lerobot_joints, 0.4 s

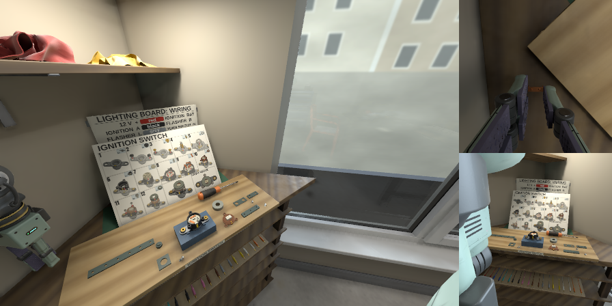R joints -81 102 78 97 -104 -101 19, 660 262 57, 0 0 -100, -61 -80 0, 17. Torso joints 586. Base. Camera 236 -44 485, 77 -43 -47, -48 -87 0
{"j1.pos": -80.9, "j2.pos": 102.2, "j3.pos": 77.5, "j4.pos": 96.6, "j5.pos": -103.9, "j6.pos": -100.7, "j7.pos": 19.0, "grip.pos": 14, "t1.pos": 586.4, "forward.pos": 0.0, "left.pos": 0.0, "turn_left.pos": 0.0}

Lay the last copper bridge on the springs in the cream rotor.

{"j1.pos": -79.0, "j2.pos": 108.3, "j3.pos": 71.1, "j4.pos": 102.9, "j5.pos": -112.6, "j6.pos": -103.2, "j7.pos": 24.3, "grip.pos": 14, "t1.pos": 585.9, "forward.pos": -0.1, "left.pos": 0.1, "turn_left.pos": 0.0}
